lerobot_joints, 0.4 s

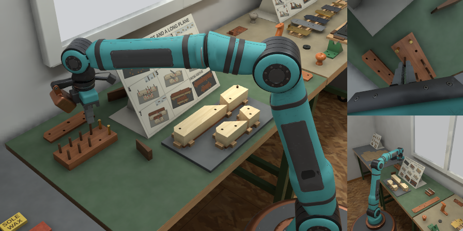R joints 0 16 82 0 82 -40, 820 4 942, 0 0 -100, -65 76 0, 7. Base. Camera 340 978 1730, 17 -79 -60, -98 -20 -1
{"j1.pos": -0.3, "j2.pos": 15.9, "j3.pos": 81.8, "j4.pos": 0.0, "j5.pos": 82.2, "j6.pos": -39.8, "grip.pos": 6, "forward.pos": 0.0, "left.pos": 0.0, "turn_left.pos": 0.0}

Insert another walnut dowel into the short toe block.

{"j1.pos": 0.7, "j2.pos": 9.4, "j3.pos": 83.9, "j4.pos": 0.0, "j5.pos": 86.6, "j6.pos": -40.8, "grip.pos": 0, "forward.pos": -0.1, "left.pos": 0.0, "turn_left.pos": 0.0}
